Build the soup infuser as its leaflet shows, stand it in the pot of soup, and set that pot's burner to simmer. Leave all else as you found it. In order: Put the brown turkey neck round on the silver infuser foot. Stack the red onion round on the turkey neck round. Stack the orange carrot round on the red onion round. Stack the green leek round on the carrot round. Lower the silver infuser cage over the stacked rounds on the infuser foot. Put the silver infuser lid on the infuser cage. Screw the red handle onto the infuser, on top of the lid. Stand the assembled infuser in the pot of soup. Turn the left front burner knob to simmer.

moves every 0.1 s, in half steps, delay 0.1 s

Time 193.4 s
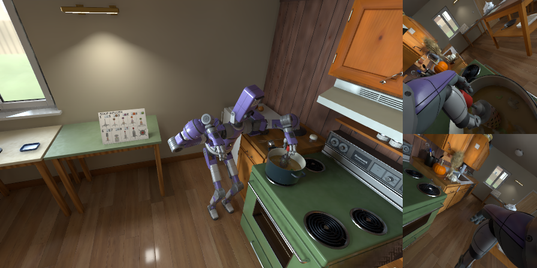C532 R530684482507599484542483411096t515488623i521606624m504606625r487607622e460690516 L654705518507600496482505598055t515489624i524419625m506419625r490460569e691693594

hold
Lr500500501
hold
hold
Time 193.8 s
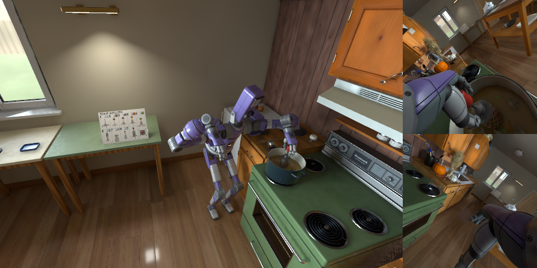C532 R530684482507599484542483411096t515488623i521606624m504606625r487607622e460690516 L654705518507600496482505598054t515488624i524419625m506419625r490460570e691693594

Lr500500499
hold
Lr500500498
Lr500500498
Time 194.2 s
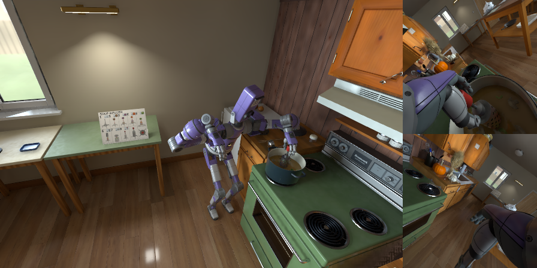C532 R530684482507599484542483411096t515488623i521606624m504606625r487607622e460690516 L654705518507600496482505598054t515488624i524419625m506419625r490460569e691693594

Lr500500497
Lr500500497
Lr500500497
hold
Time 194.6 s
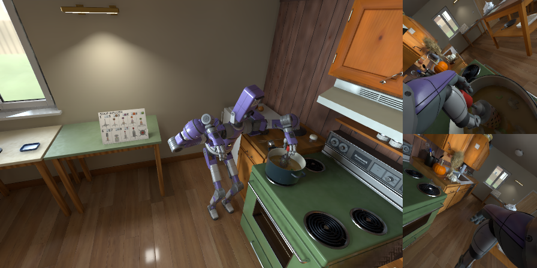C532 R530684482507599484542483411096t515488623i521606624m504606625r487607622e460690516 L654705518507600496482505598054t515488624i524419625m506419625r490460566e691693594

hold
hold
hold
hold
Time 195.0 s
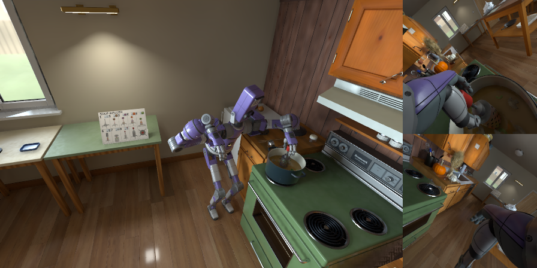C532 R530684482507599484542483411096t515488623i521606624m504606625r487607622e460690516 L654705518507600496482505598054t515488624i524419625m506419625r490460565e691693594

hold
Lr499500500
hold
hold
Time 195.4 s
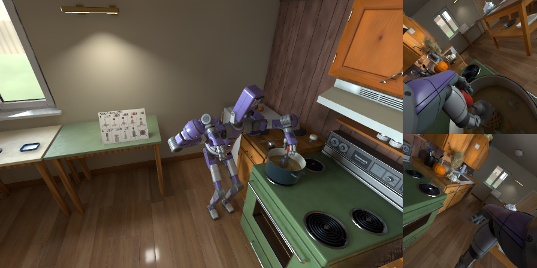C532 R530684482507599484542483411096t515488623i521606624m504606625r487607622e460690516 L654705518507600496482505598054t515488624i524419625m506419625r489460565e691693594

hold
Lr500500501e501492506
Le500476515
Lr501500501e497472523
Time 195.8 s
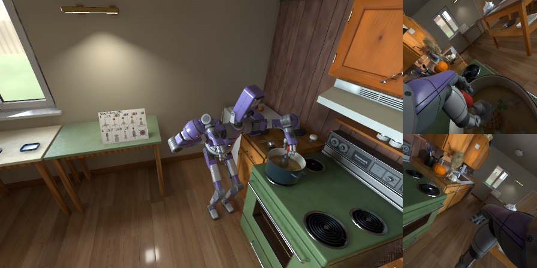C532 R530684482507599484542483411096t515488623i521606624m504606625r487607622e459690516 L654705518507600496482505598054t515488624i524419625m506419625r489460566e691690595

Re498500501 Le497470523
L502500499e497470523
Le495470518
Le497476517
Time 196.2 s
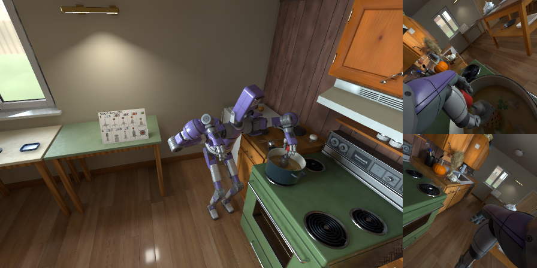C532 R530684482507599484542483411096t515488623i521606624m504606625r487607622e460690516 L654705518507600496482505598054t515488624i524419625m506419625r490460566e691684600

Le496476515
Le494472516
Le494474516
hold
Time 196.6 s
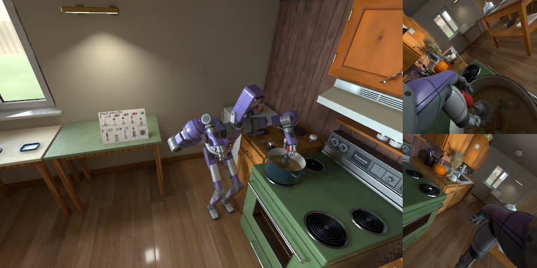C532 R530684482507599484542483411096t515488623i521606624m504606625r487607622e460690516 L654705518507600496482505598054t515488624i524419625m506419625r490460566e690678603

hold
hold
hold
hold
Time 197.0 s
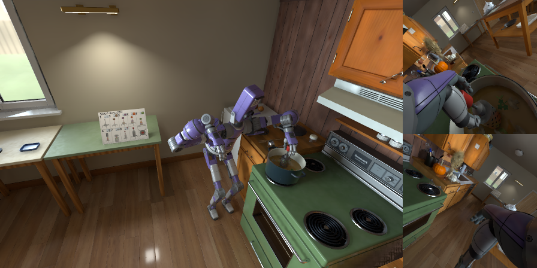C532 R530684482507599484542483411096t515488623i521606624m504606625r487607622e460690516 L654705518507600496482505598054t515488624i524419625m506419625r490460566e690678603

hold
L500482500m500499500
L500460500e499492489
L498440501e500492476
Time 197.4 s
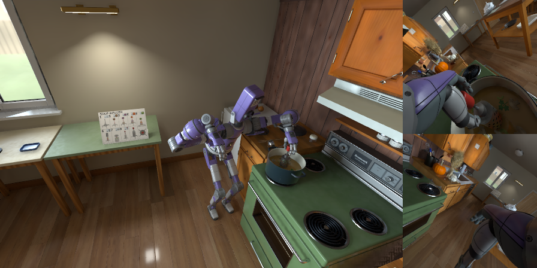C532 R530684482507599484542483411096t515488623i521606624m504606625r487607622e460690516 L654700518507600496482505598055t515488624i524419625m506418625r490460566e689677602

L503428501e498488472
L517432508503500492500e496484477
L534448517506502484500e498490490
L552486527511502475500
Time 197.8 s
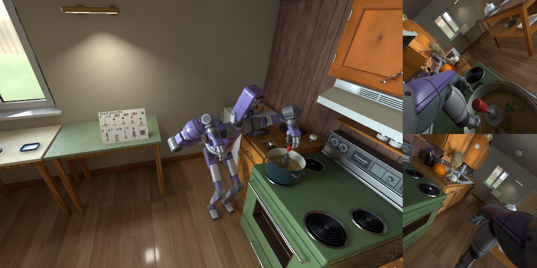C532 R530684482507599484542483411096t515488623i521606624m504606625r487607622e459690516 L658687520512599498483504598055t515488624i524419625m506418625r490460566e689675598

L565518536512500468500
L571534540513500466500
L573536539514500467500
L573536539514500467500
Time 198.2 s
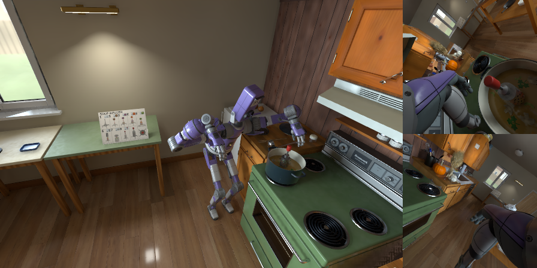C532 R530684482507599484542483411096t515488623i521606624m504606625r487607622e459690516 L674692528535593507484499599055t515488624i524419625m506418625r490460566e690679605

L571536540513500466500
L571536540513502466500
L570536538514502467500
L570536538514500467500
